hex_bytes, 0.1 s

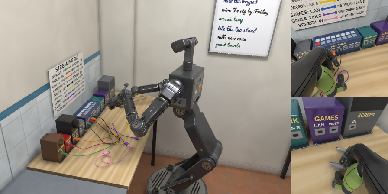R -199 1030 2017, -37 89 -29, -59 1 80, 12, tips 18 28 106, 18 66 107, 6 43 74, -10 40 66, -21 39 60. L -192 859 1675, 7 87 49, 99 0 -15, 11, tips 17 -29 106, 17 -65 108, 7 -43 74, -10 -40 66, -21 -39 59. Base. Camera 1826, 2 42 91, 100 -4 0

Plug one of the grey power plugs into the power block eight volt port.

800800800800800800E338018207FF8027E3802800800800800800800800800800800800800800800800E28800800800800800800800800800800800800800800800800800800
